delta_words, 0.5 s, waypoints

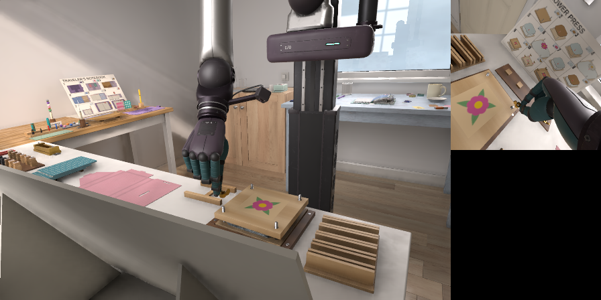R -33 243 498, 0 100 0, -23 0 -97, 0, tips 15 40 124, 17 53 125, 6 45 63, -10 43 56, -22 42 51. Base. Camera 331, -2 31 95, 100 6 0

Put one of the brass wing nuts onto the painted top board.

R down 22 ccw 1t501511496i501490496m500500500r500500500l500500500 B500500500
